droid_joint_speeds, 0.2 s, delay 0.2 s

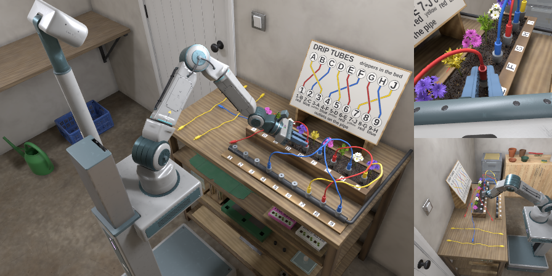R joints -15 49 -41 115 -132 25 5, 592 -309 122, 44 -77 -47, -87 -50 0, 12. Torso joints 573. Base. Camera -358 -851 1149, 46 57 -68, 72 -69 -9

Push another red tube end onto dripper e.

[0.00, 0.00, 0.00, 0.00, 0.00, 0.00, 0.00, 0.72, 0.000, 0.000, 0.000, 0.00]
